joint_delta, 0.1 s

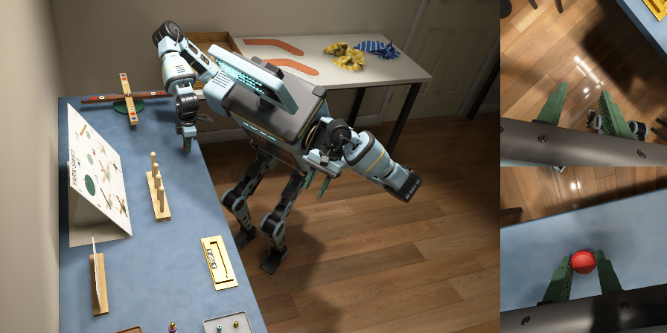R joints 10 137 37 137 121 -61 -80, 374 -222 37, -1 1 -100, 57 82 0, 31. L joints 156 77 -70 130 110 -110 56, 385 349 192, 34 0 -94, 0 -100 0, 44. Torso joints 227. Base. Camera 1388 703 1147, -65 -39 -65, -60 79 12

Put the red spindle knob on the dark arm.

R565439486491532424466490 L500499500500500500501500 B500500500
